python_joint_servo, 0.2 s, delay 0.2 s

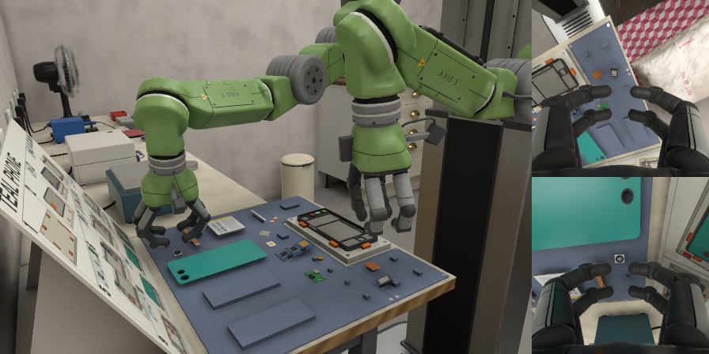R joints -16 39 21 34 127 121 158, 634 -96 25, -2 -21 -98, 100 -8 0, 20, tips 18 -18 131, 18 18 131, -18 18 131, -18 -18 131. L joints -2 -38 93 57 105 163 -8, 414 192 110, -8 2 -100, 43 90 -2, 22, tips 18 19 131, 18 -19 131, -18 -19 131, -18 19 130. Torso joints 709. Base. Camera 788 562 359, -45 -84 -32, -88 48 -4
right.servo_j([-0.273, 0.678, 0.371, 0.587, 2.218, 2.111, 2.753])
right.gripper.move(0.020)
right.move_thumb(0.018, -0.018, 0.131)
right.move_index(0.018, 0.018, 0.131)
right.move_middle(-0.018, 0.018, 0.131)
right.move_ring(-0.018, -0.018, 0.131)
left.servo_j([-0.026, -0.658, 1.631, 1.003, 1.837, 2.851, -0.139])
left.gripper.move(0.022)
left.move_thumb(0.018, 0.019, 0.131)
left.move_index(0.018, -0.019, 0.131)
left.move_middle(-0.018, -0.019, 0.131)
left.move_ring(-0.018, 0.019, 0.130)
torso.move(0.709)
base.move(0.000, 0.000, 0.000)

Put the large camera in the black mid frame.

right.servo_j([-0.270, 0.702, 0.300, 0.582, 2.263, 2.031, 2.806])
right.gripper.move(0.014)
right.move_thumb(0.018, -0.014, 0.131)
right.move_index(0.018, 0.014, 0.131)
right.move_middle(-0.018, 0.014, 0.131)
right.move_ring(-0.018, -0.014, 0.131)
left.servo_j([-0.026, -0.659, 1.632, 1.004, 1.836, 2.851, -0.139])
left.move_thumb(0.018, 0.019, 0.130)
left.move_middle(-0.018, -0.019, 0.130)
left.move_ring(-0.018, 0.018, 0.130)
